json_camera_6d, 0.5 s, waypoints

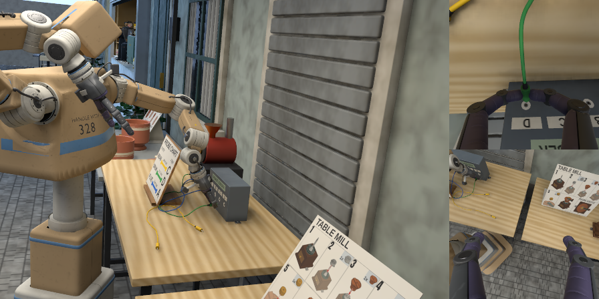R -269 -60 1176, 46 77 45, 51 18 -84, 126, tips 0 -74 146, 0 74 147. L -41 227 1838, 37 85 37, -32 -25 91, 7, tips 0 15 130, 0 -9 130. Base. Camera 710, 9 -97 -23
{"right": {"position": [-0.269, -0.060, 1.176], "rotation": [0.724, -0.616, 0.311, 0.512, 0.179, -0.840], "gripper": 0.126, "thumb": [0.000, -0.074, 0.146], "index": [0.000, 0.074, 0.147]}, "left": {"position": [-0.041, 0.227, 1.838], "rotation": [-0.869, 0.461, -0.182, -0.325, -0.251, 0.912], "gripper": 0.007, "thumb": [0.000, 0.015, 0.130], "index": [0.000, -0.009, 0.130]}, "base": [0.000, 0.000, 0.000]}

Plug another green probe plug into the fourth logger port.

{"right": {"position": [-0.269, -0.060, 1.176], "rotation": [0.724, -0.616, 0.311, 0.512, 0.179, -0.840], "gripper": 0.126, "thumb": [0.000, -0.074, 0.146], "index": [0.000, 0.074, 0.147]}, "left": {"position": [-0.029, 0.227, 1.841], "rotation": [-0.892, 0.417, -0.175, -0.297, -0.249, 0.922], "gripper": 0.000, "thumb": [0.000, 0.007, 0.126], "index": [0.000, 0.003, 0.123]}, "base": [0.000, 0.000, 0.000]}
